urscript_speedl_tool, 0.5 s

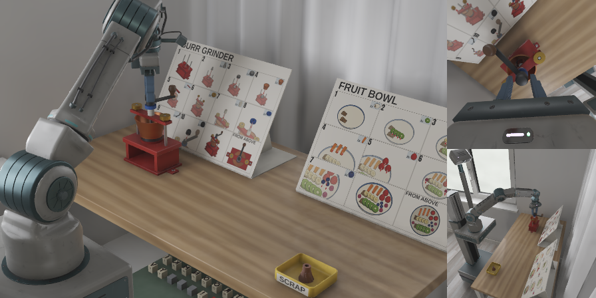R -190 659 1792, 0 100 0, 17 0 -98, 37. Camera 858, 0 41 91, 100 -1 0

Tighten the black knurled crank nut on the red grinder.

speedl(in_tool([0.002, 0.000, 0.000, 0.00, 0.00, -0.90]), a=5)
rq_move(170)
